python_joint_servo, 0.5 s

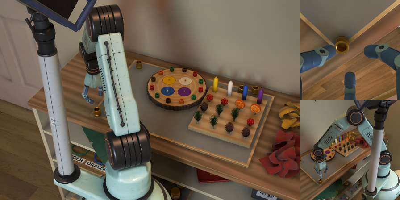R joints -46 28 109 -7 38 -148, 314 341 116, 0 0 -100, -94 -34 0, 46, tips 0 -31 147, 27 15 146, -27 15 146. Torso joints 296. Base. Camera -690 -456 1258, 64 35 -68, 45 -89 -4
arm.servo_j([-0.808, 0.495, 1.908, -0.131, 0.667, -2.582])
arm.gripper.move(0.046)
arm.move_thumb(0.000, -0.031, 0.147)
arm.move_index(0.027, 0.015, 0.146)
arm.move_middle(-0.027, 0.015, 0.146)
torso.move(0.296)
base.move(0.000, 0.000, 0.000)

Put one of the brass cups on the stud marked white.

arm.servo_j([-0.833, 0.612, 1.835, -0.143, 0.618, -2.591])
arm.gripper.move(0.047)
arm.move_thumb(0.000, -0.032, 0.147)
arm.move_index(0.027, 0.016, 0.146)
arm.move_middle(-0.027, 0.016, 0.146)
